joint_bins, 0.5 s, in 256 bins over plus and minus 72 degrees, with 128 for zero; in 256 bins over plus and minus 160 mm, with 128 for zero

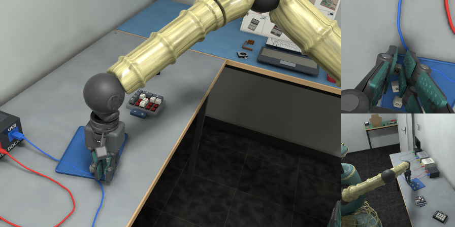R joints 118 11 60 94 -62 -66 -35, 719 123 31, 0 0 -100, 96 26 0, 14. Torso joints 485. Camera 339 600 670, 34 -73 -60, -87 -48 10

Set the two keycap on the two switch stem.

130 130 130 128 129 125 126 22 127
